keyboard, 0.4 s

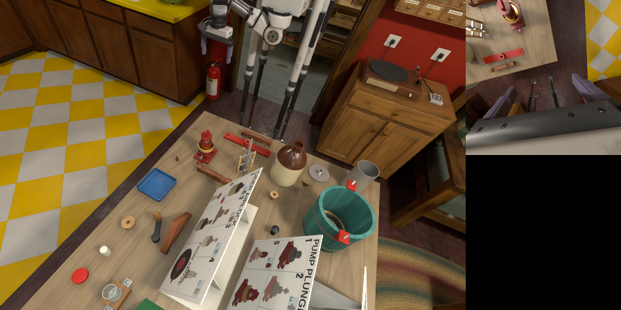R -18 477 933, 0 100 0, -89 0 46, 110. Base. Camera 1613, 9 77 63, 99 -11 0

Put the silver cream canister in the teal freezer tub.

B 22 59 -1.7
